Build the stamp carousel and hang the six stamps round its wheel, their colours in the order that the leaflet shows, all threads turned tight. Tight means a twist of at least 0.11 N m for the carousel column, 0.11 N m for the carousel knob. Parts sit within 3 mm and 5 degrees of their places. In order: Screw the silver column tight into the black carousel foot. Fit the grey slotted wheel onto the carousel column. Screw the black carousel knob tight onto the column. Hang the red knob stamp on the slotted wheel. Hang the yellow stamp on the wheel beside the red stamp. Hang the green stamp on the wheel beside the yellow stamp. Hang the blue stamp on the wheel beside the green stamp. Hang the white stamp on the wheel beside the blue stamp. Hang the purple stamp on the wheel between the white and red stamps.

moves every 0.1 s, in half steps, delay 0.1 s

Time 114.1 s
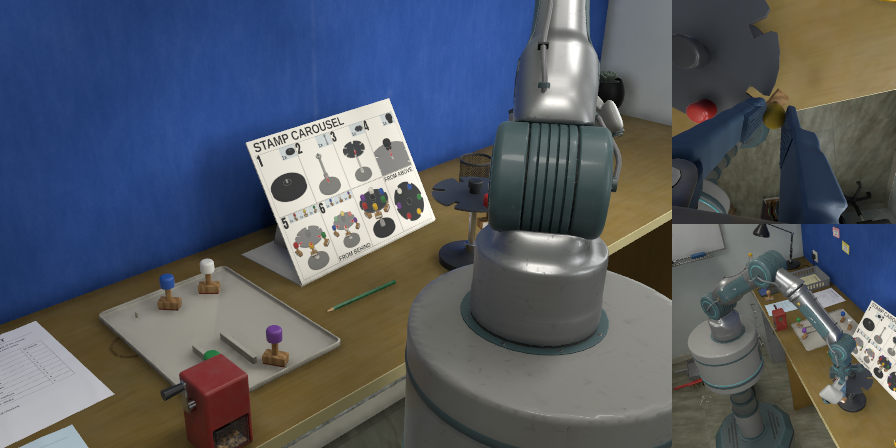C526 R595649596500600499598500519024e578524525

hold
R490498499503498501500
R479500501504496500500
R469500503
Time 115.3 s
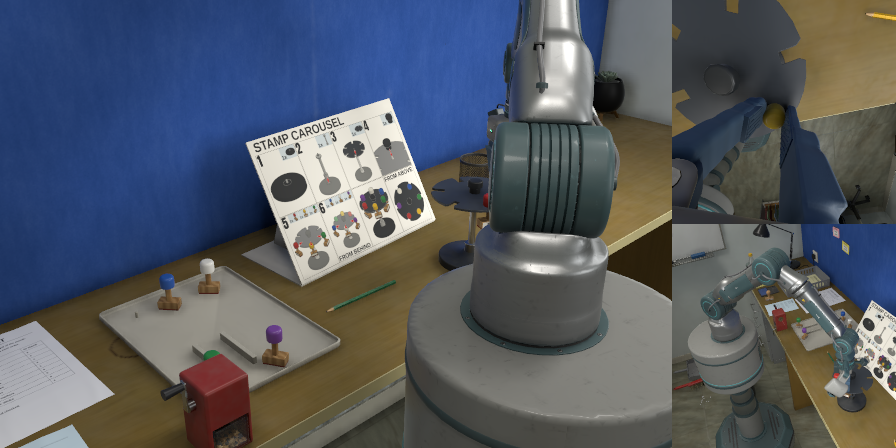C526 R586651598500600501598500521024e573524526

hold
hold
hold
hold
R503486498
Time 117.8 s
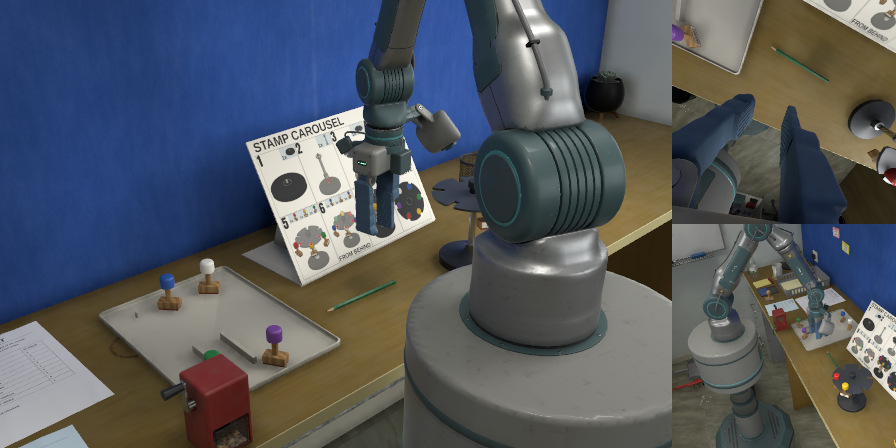C526 R513646544500600501559499581037e532500498

R402518427499472503500
R402518427499472503500
R402518427499474503500
R402518427498474501500
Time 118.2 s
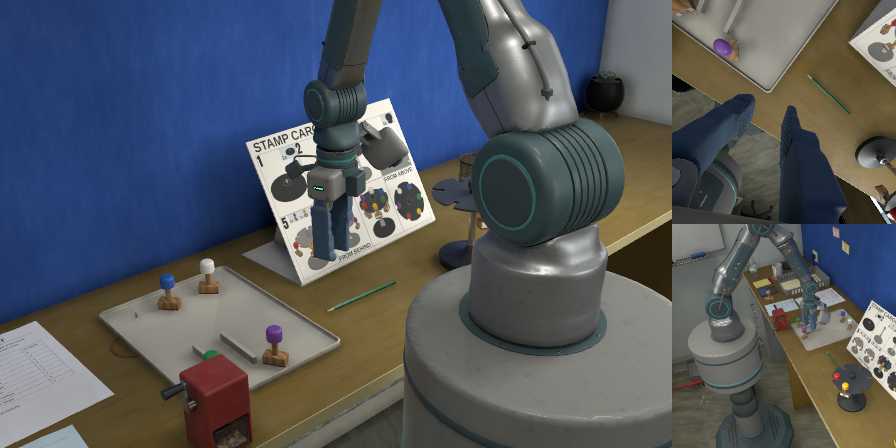C526 R493650530500600501542499591037e519502493

R402518427498472501500
R400520428498472501500
R400520428499472503500
R403520429498472504500
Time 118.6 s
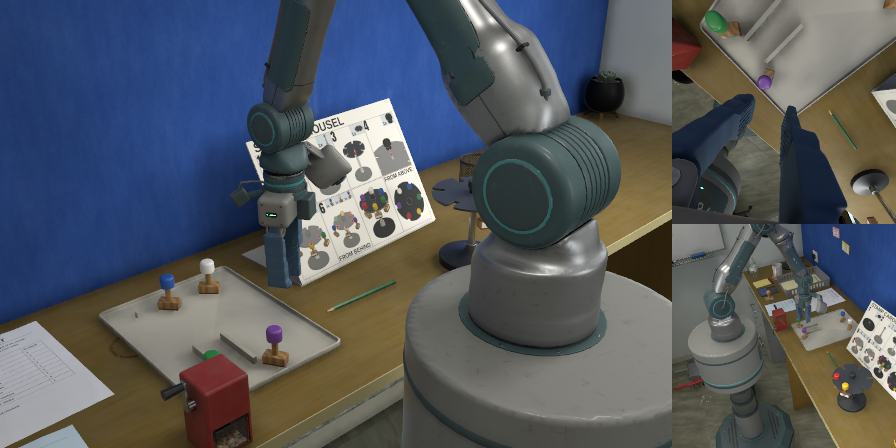C526 R474654515501600501524499597037e505506486

R407518431498474504500
R416516437498476501500
R425516445498480501500
R443520458499484503500
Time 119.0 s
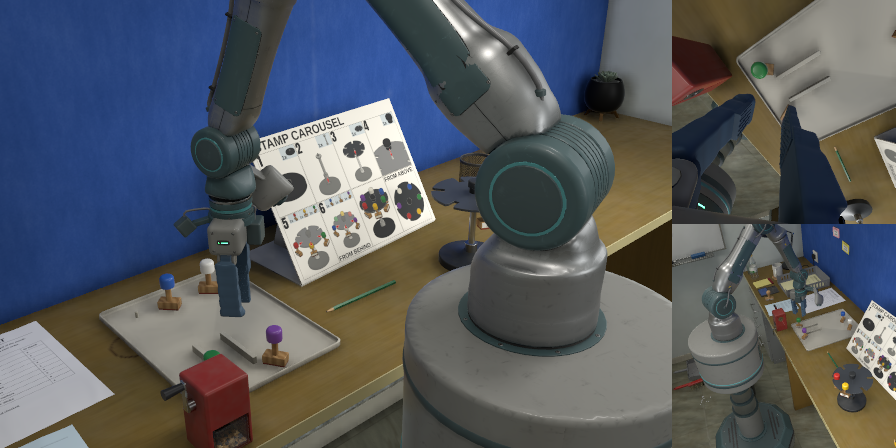C526 R456658502501600501506499600037e494511478

R460526471499488503500
R482526486499492503500
R495522496
R501510502
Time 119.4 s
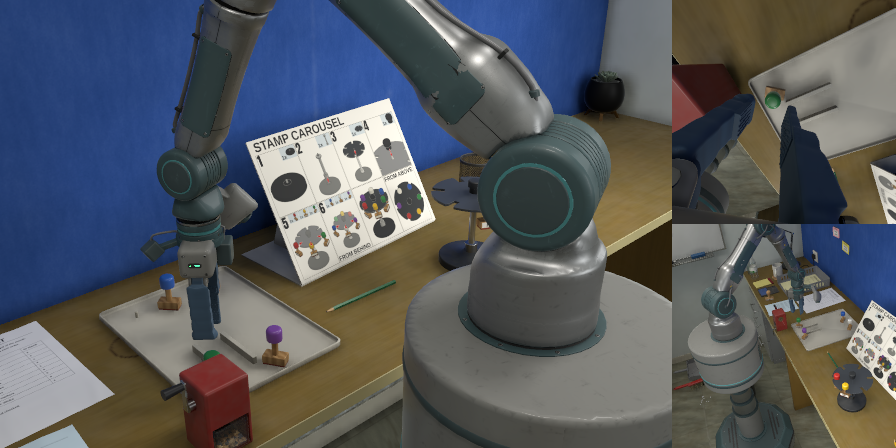C526 R448663497500600500498500600037e489515477

hold
hold
R502498499
hold
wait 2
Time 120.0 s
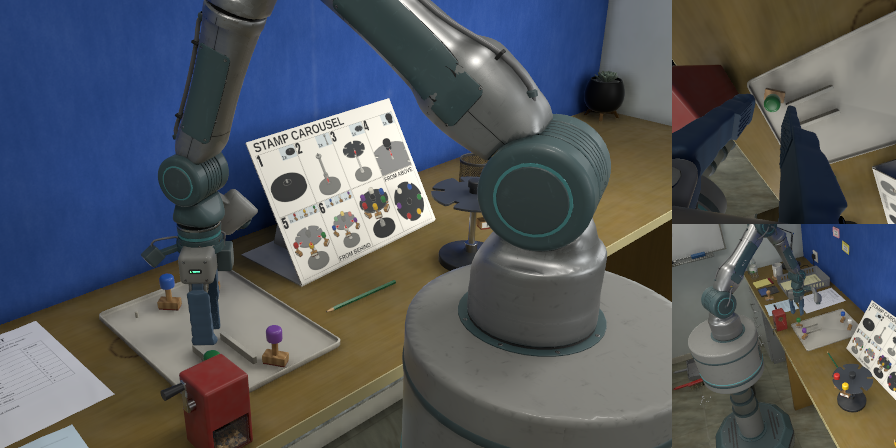C526 R448665497499600500498500600037e489516477

hold
hold
R506498501
hold
hold
R503496501
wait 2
R503518498499500498500
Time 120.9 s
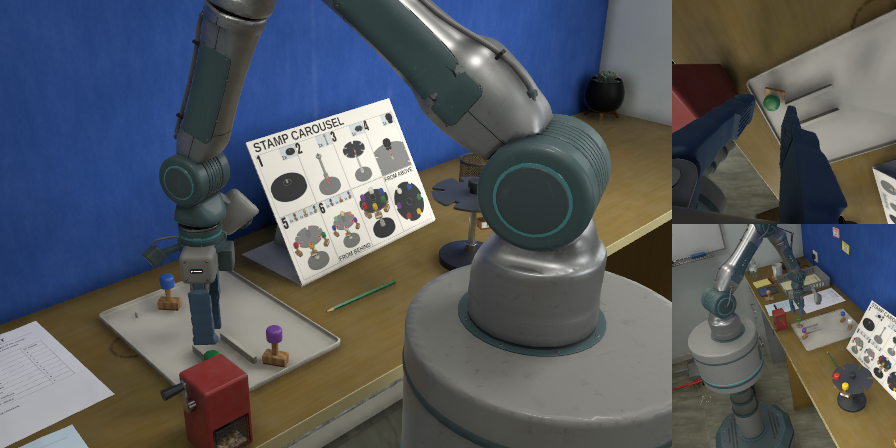C526 R449664497499600500498500600037e489516478

R504536495
R502548496
R503544498
R504534495
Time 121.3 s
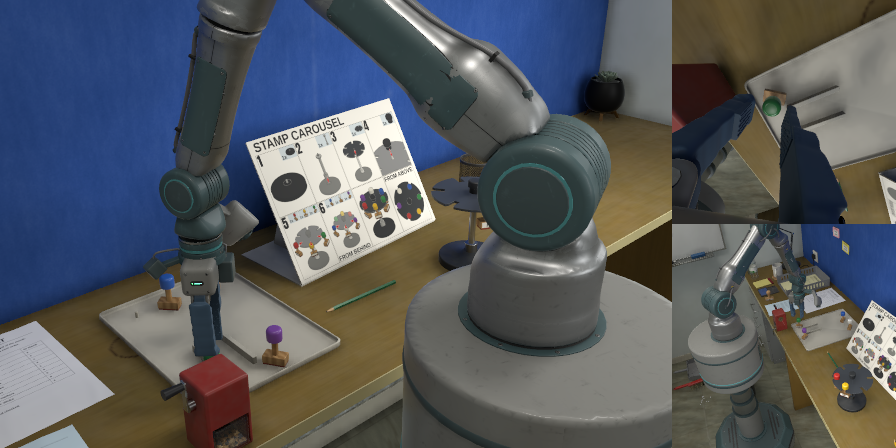C526 R448672497500600500498500600037e484522480

R504524491
R502514492
R502508496
hold
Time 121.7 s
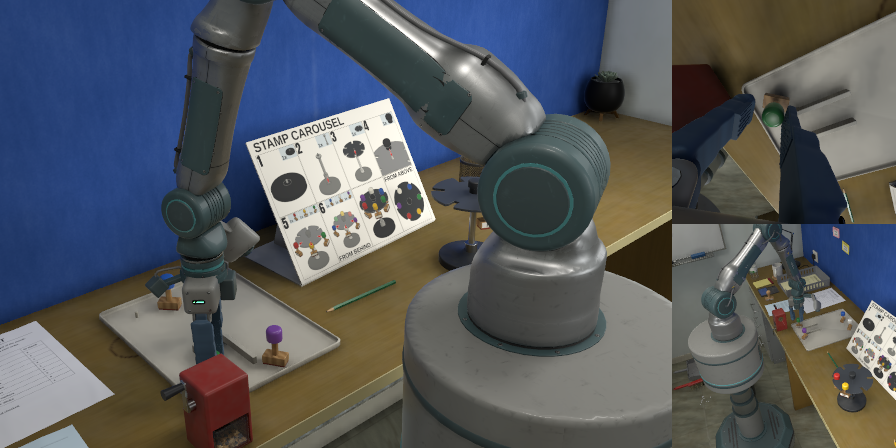C526 R449677495500600500498500600037e482525480

hold
R502498499500500500463
hold
hold
R503496501
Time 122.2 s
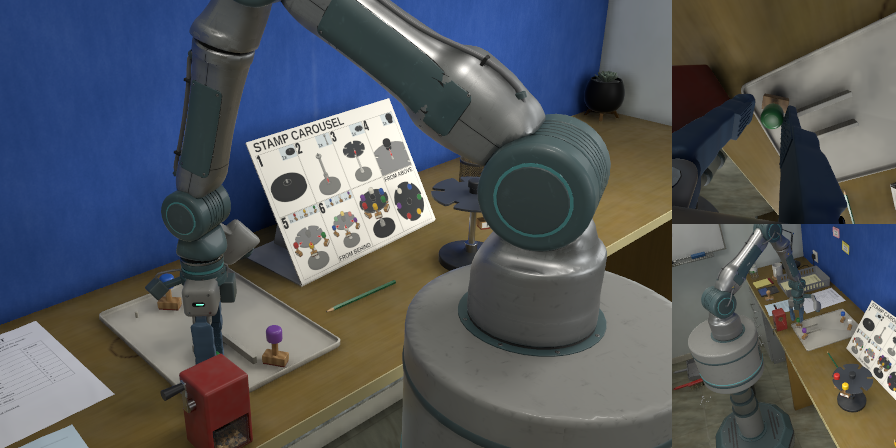C526 R449677495500600500498500600029e482525480

hold
hold
hold
hold
R502466499
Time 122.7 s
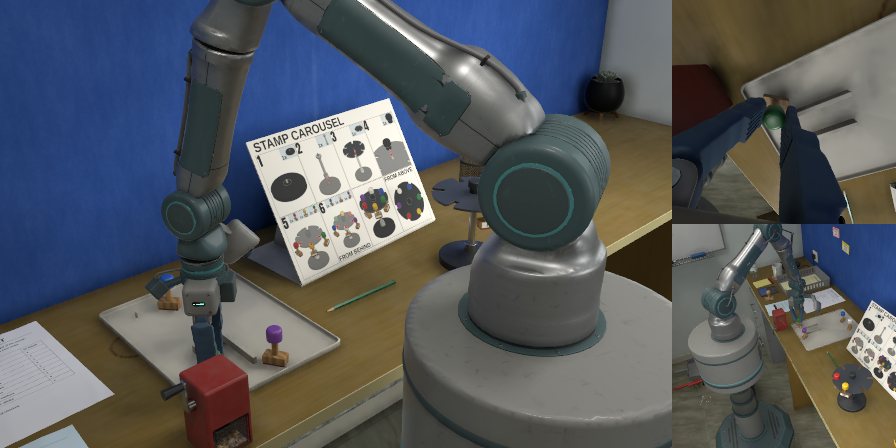C526 R449677495500600500498500600024e482525480

R508436505500498500500
R526416526500496500500
R552424552500492500500
R568438575500490500500
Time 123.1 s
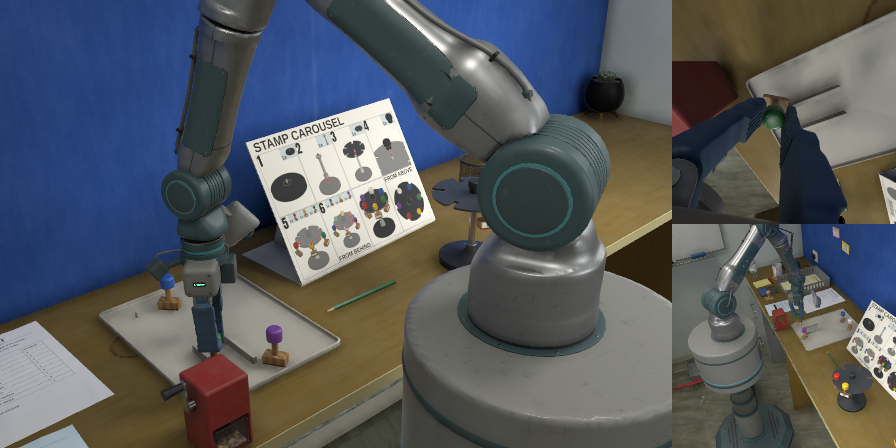C526 R452666499500600500496500600024e491514480

R578454586500488500500
R581464588499488498500
R581468588501488497500
R581468588502488499500
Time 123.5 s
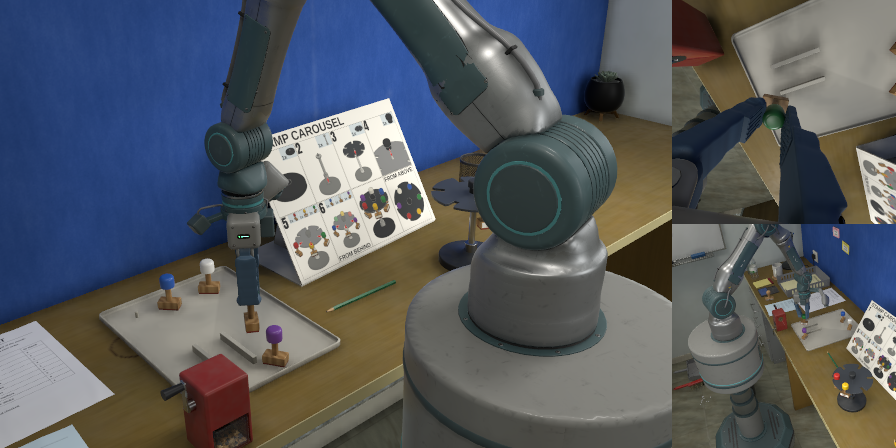C526 R467657516500600499488501599024e504508489

R583468587502488499500
R584468589502488499500
R582468590502488499500
R582468590502488499500
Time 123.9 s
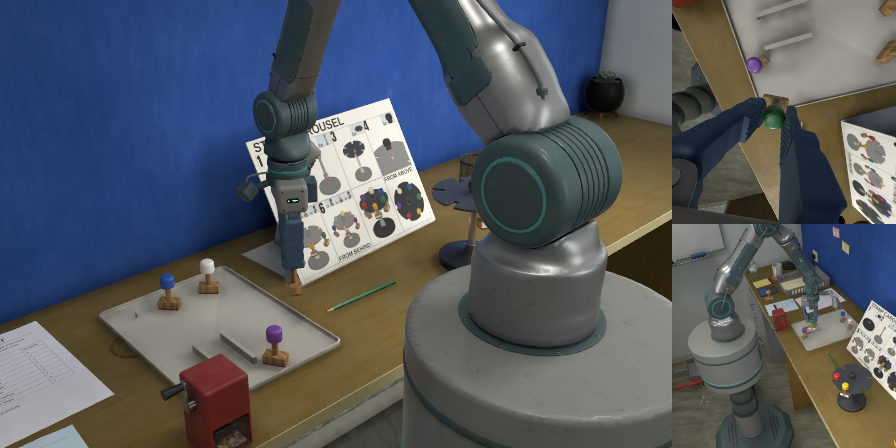C526 R483651533500600499480501598024e517505496

R580468589502488499500
R580470589502488499500
R580470589502488499500
R581468588502486499500
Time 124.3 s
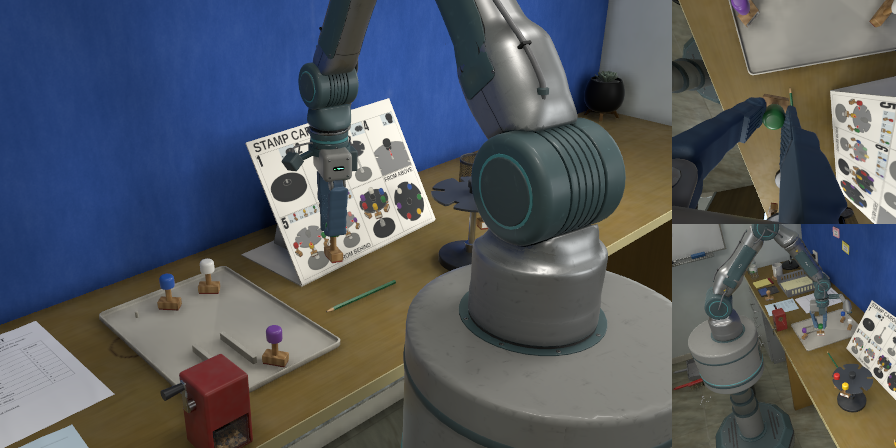C526 R499645551499600500471500596024e528504502

R581468588501486497500
R580468589501488497500
R580468589502488499500
R579468588502488499500
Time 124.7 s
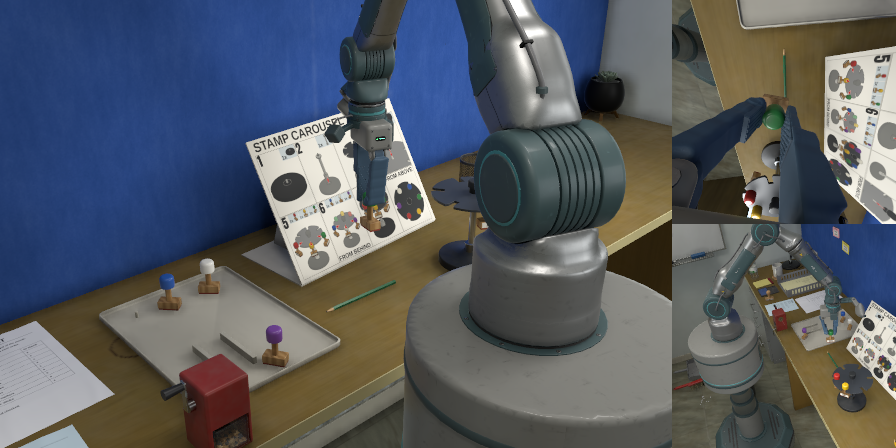C526 R515639569500600499463501593024e538506508

R580468587502488499500
R579468588502488499500
R579468588502488499500
R580470587502488499500
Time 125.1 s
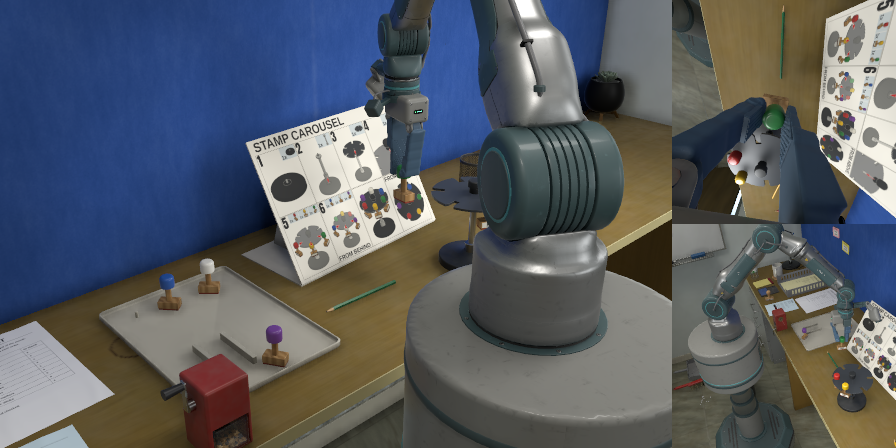C526 R531632587500600499455500589024e546510515

R582472585502488499500
R584474584502488499500
R586478581502488499500
R589484578503488501500
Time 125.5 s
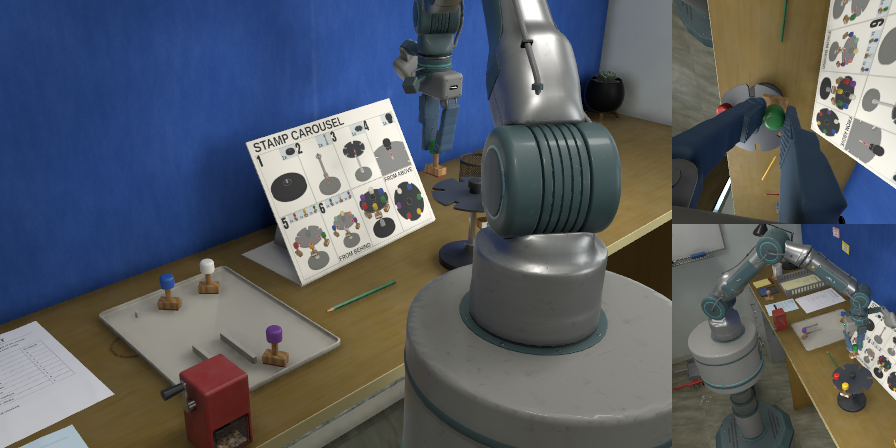C526 R548627605500600499447501585024e555518523

R595492575503488501500
R599502568502486499500
R601516559500486500500
R600534546502488499500
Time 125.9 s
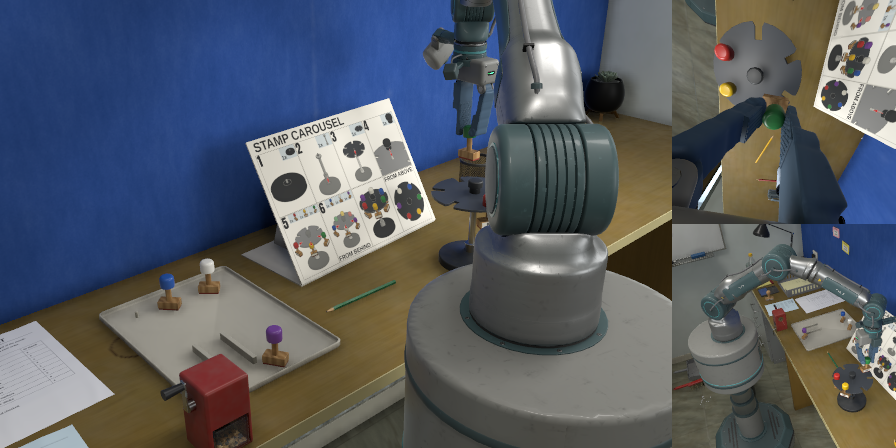C526 R567627620500600499439501580024e565532532

R595550535502488499500
R568564514502490499500
R536570497502492499500
R504564483
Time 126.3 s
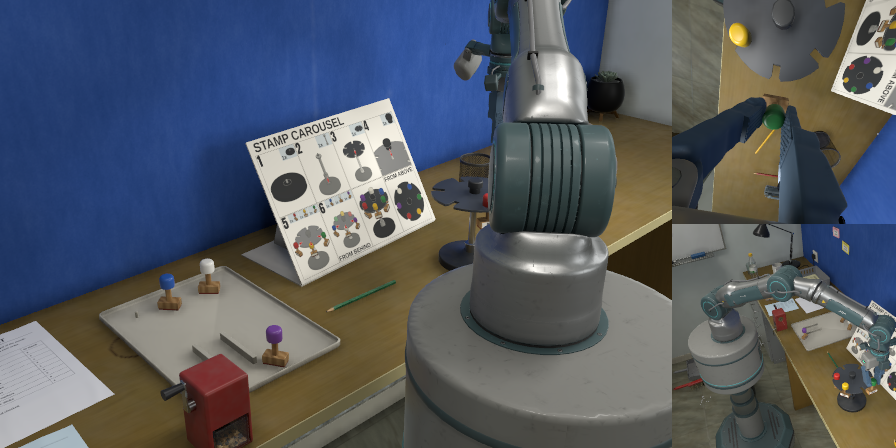C526 R584638626500600499433500575024e572544537

R489552479502496499500
R487534482
R491522486
R495508492
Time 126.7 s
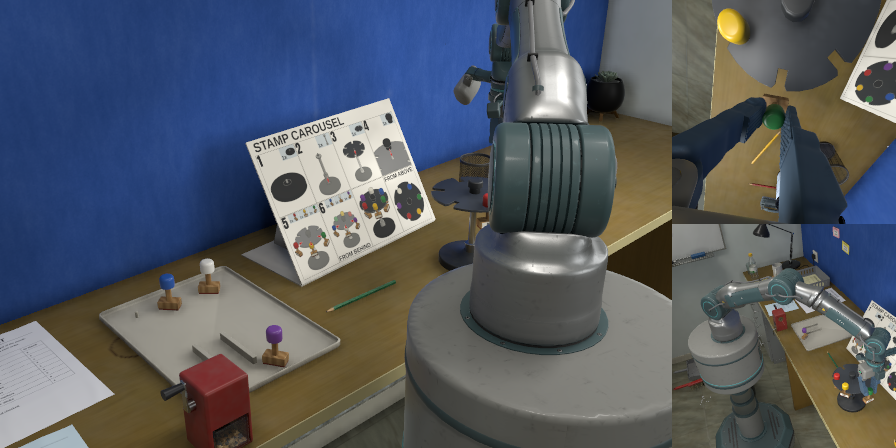C526 R583648623500600500432500573024e571544537

hold
R498496497
hold
hold
hold
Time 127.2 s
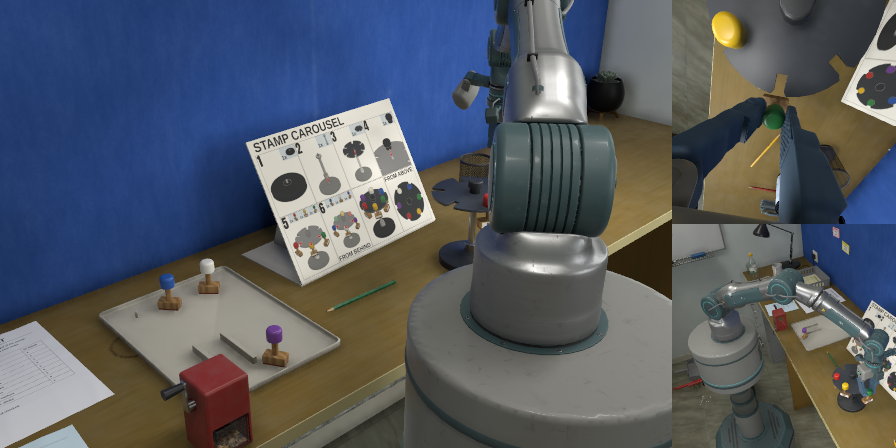C526 R582649623500600500432500573024e571544537

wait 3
R497496495
hold
R497496495
hold
hold
R493498488500502500500
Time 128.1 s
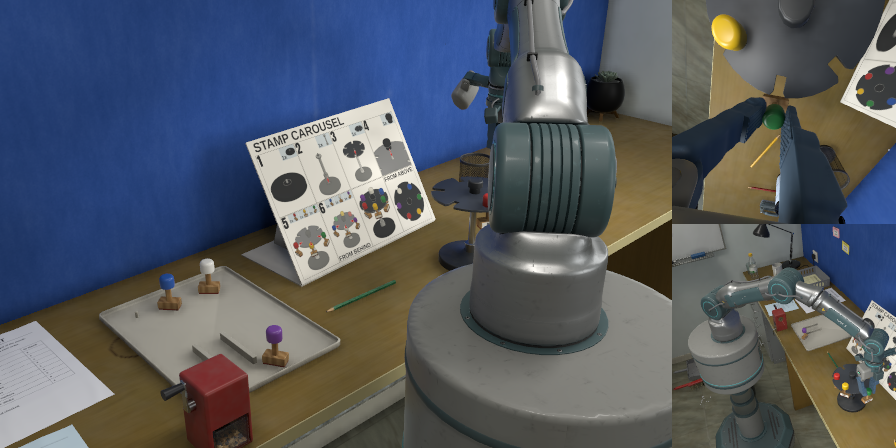C526 R582649622500600500432500573024e571544537

R484498479500506500500
R477500472
R476500470
R479500473
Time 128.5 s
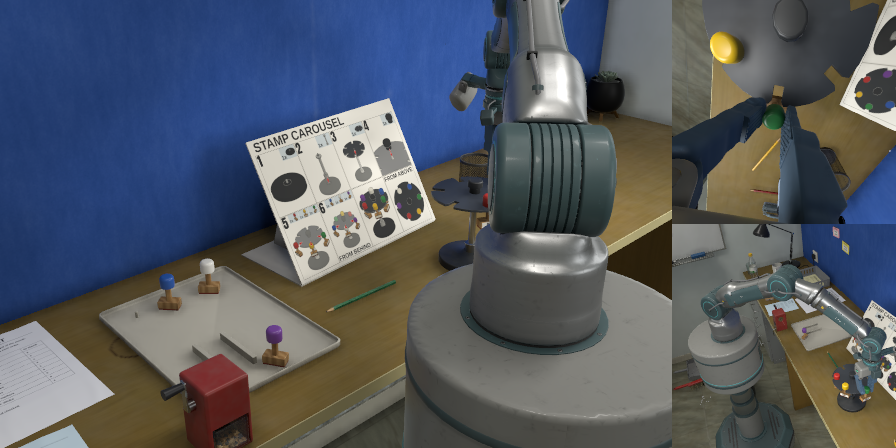C526 R579650619500600500434500575024e569539535

R481500477
R487500482
R493502488
R496500493
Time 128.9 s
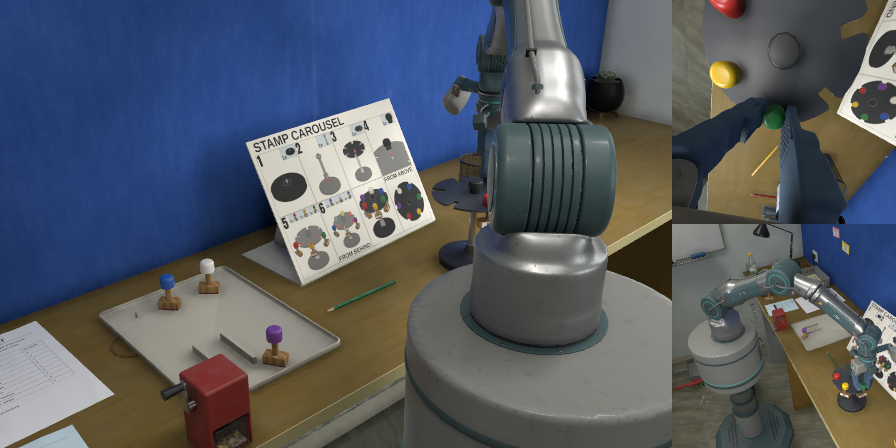C526 R575651615500600500434500575024e568536534

R498498497501500502513
hold
R501498497
hold
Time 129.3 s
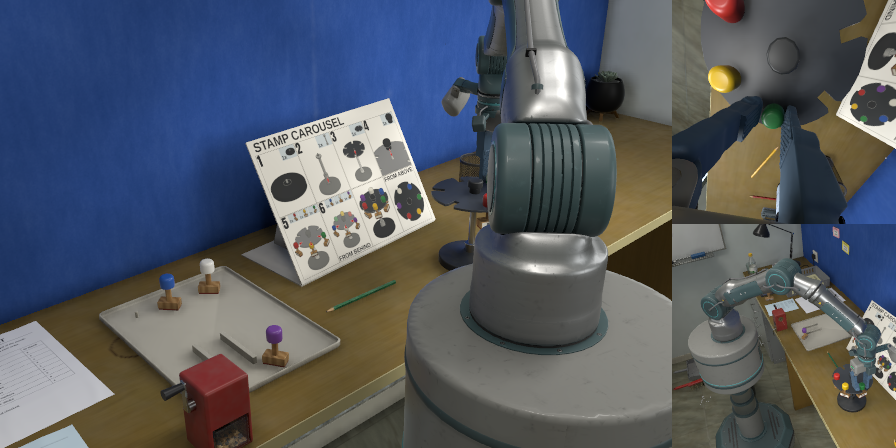C526 R575651615499600500434500575037e568536534

hold
hold
R497486499
R491472501
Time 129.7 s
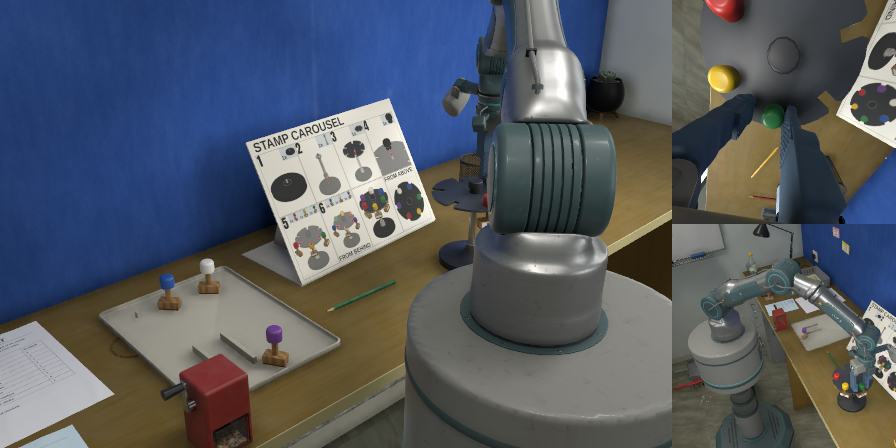C526 R575651615499600500434500575037e568536534

R471448495502496499500
R448432481500490500500
R420432467500484500500
R405446458500480500500
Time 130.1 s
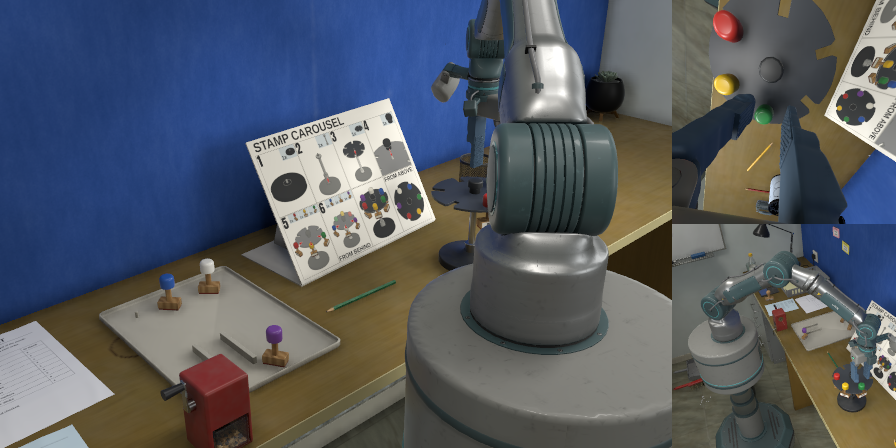C526 R566639613500600501429499571037e563527529

R394462456499478498500
R391470455498476501500
R390482456498476501500
R390490453498478501500
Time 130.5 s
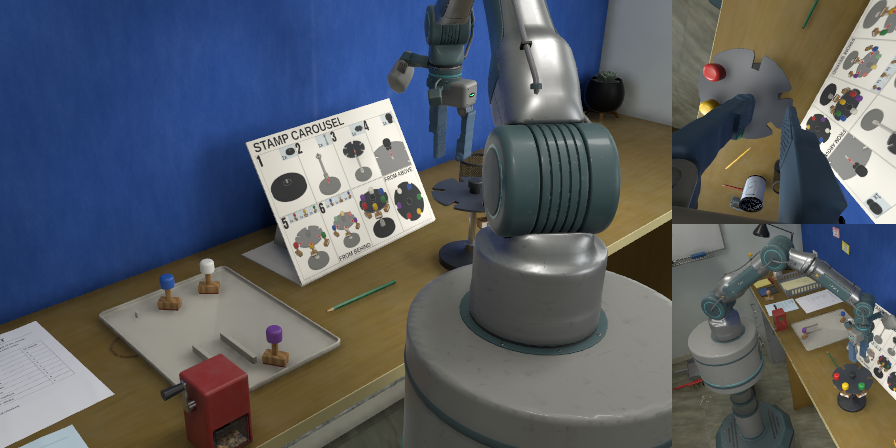C526 R544634604500600500419500559037e552519523

R388500453500478500500
R389506454500478500500
R389510454500478500500
R389514454498478501500
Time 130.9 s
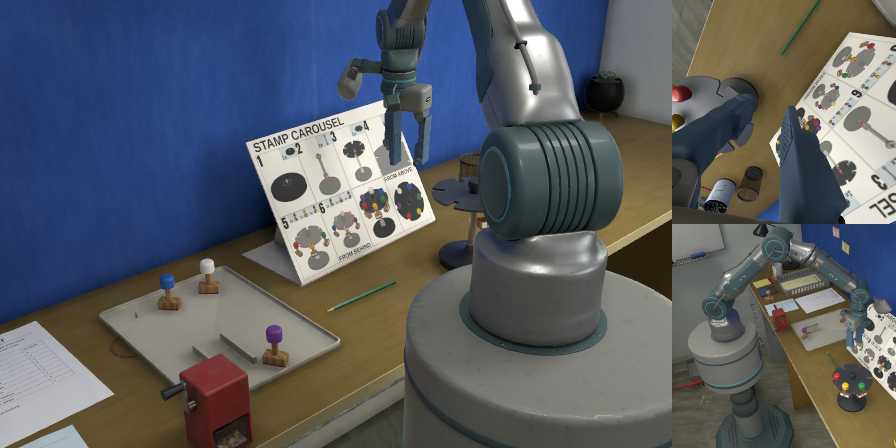C526 R522635596501600500411501546037e540516519

R390518453499478503500
R391522455499478503500
R391522455501478502500
R389522454500478500500
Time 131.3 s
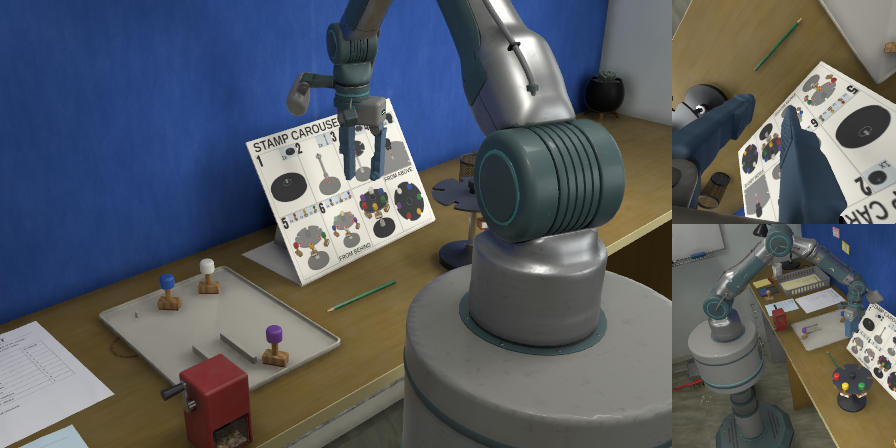C526 R500640587500600500405500531037e529518516

R390522453498478501500
R391522455499478503500
R392522457501478502500
R391522455501478502500
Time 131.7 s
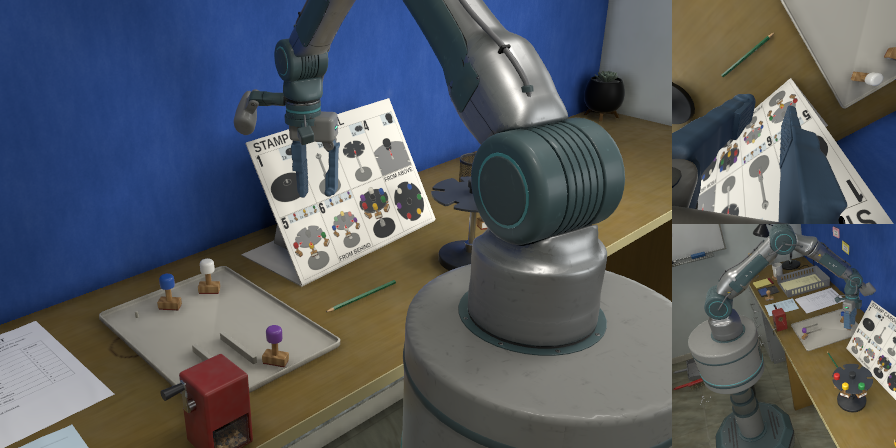C526 R478645578500600500401500516037e516521514

R390522453498478501500
R391522455499478503500
R391522455501478502500
R392522457501478502500
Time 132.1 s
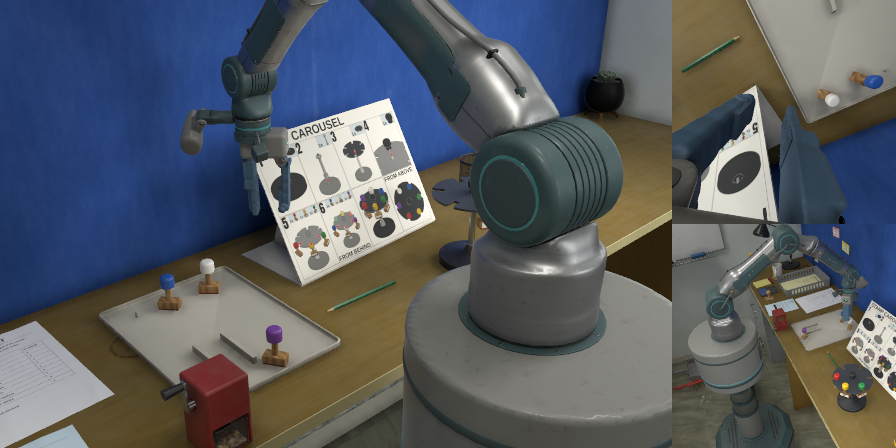C526 R455650570500600500400500501037e504528510

R391522458501478502500
R392524457499478503500
R394522456498478501500
R398520458498480501500
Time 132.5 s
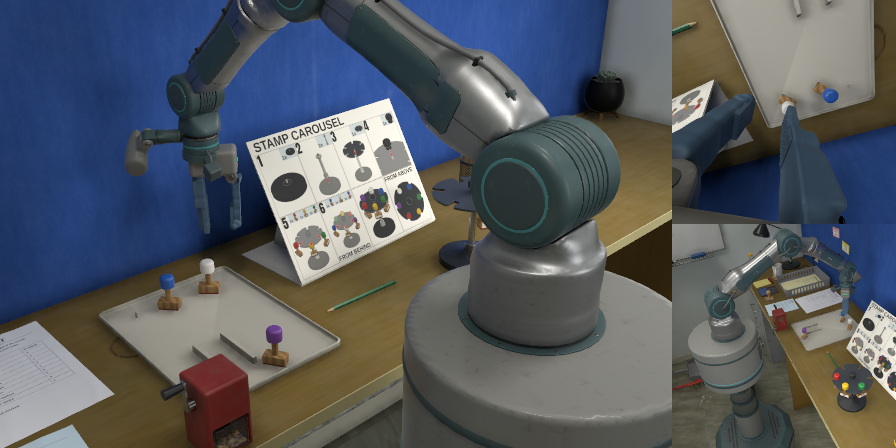C526 R433655561501600500401501485037e492538506

R406520463501482502500
R420520467501484502500
R442524475501486502500
R462526484499490503500
